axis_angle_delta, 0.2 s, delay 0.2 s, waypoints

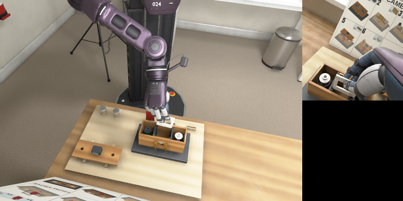R 640 -126 135, 17 26 -95, 89 -46 3, 0, tips 12 32 104, 20 45 105, 5 45 105, -8 35 50, -18 34 46. Camera 1034 -285 649, -66 18 -73, 23 97 4

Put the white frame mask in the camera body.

position: 0.1 0.3 -0.4; rotation: -0.40 0.19 0.90 0.1; thumb: 0.1 0.5 -0.2; index: -0.1 -0.2 -0.1; middle: 0.0 -0.2 -0.1; ring: 0.0 0.0 0.0; little: 0.0 0.0 0.0
